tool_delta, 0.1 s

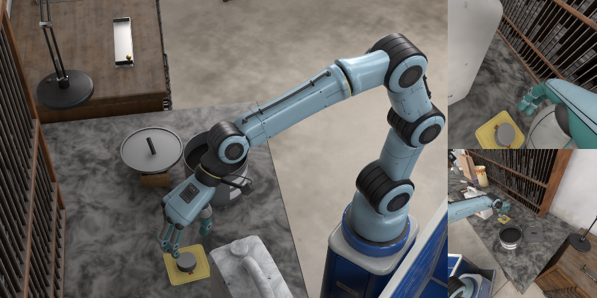R -104 1285 931, -5 100 -3, -77 -6 -64, 71, tips 17 11 148, 28 100 150, 8 100 149, -12 48 78, -26 46 71. Camera 1378, -1 72 69, 100 2 0

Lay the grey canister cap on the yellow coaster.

R504481438485497500501t500500500i500500500m500500500r500500500l500500500
